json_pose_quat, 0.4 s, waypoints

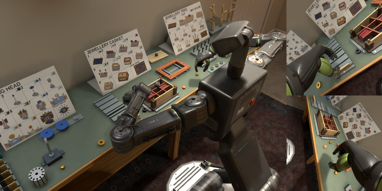R 373 -283 128, 2 1 -100, 65 76 2, 18, tips 15 24 124, 16 70 126, 6 43 74, -10 40 66, -22 39 59. L 405 245 132, 0 -1 -100, -99 11 -1, 31, tips 15 -24 124, 24 -70 126, 7 -70 126, -9 -40 66, -21 -40 59. Base. Camera -391 886 1125, 56 -50 -67, -67 -74 -1
{"right": {"position": [0.373, -0.283, 0.128], "rotation": [0.007, 0.347, 0.938, 0.006], "gripper": 0.018, "thumb": [0.015, 0.024, 0.124], "index": [0.016, 0.070, 0.126], "middle": [0.006, 0.043, 0.074], "ring": [-0.010, 0.040, 0.066], "little": [-0.022, 0.039, 0.059]}, "left": {"position": [0.405, 0.245, 0.132], "rotation": [0.003, 0.668, -0.744, 0.006], "gripper": 0.031, "thumb": [0.015, -0.024, 0.124], "index": [0.024, -0.070, 0.126], "middle": [0.007, -0.070, 0.126], "ring": [-0.009, -0.040, 0.066], "little": [-0.021, -0.040, 0.059]}, "base": [0.000, 0.000, 0.000]}

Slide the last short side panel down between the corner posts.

{"right": {"position": [0.372, -0.283, 0.128], "middle": [0.006, 0.044, 0.074], "ring": [-0.010, 0.041, 0.066], "little": [-0.021, 0.039, 0.059]}, "left": {"position": [0.399, 0.268, 0.107], "rotation": [0.004, 0.722, -0.691, 0.004], "thumb": [0.015, -0.023, 0.124]}}
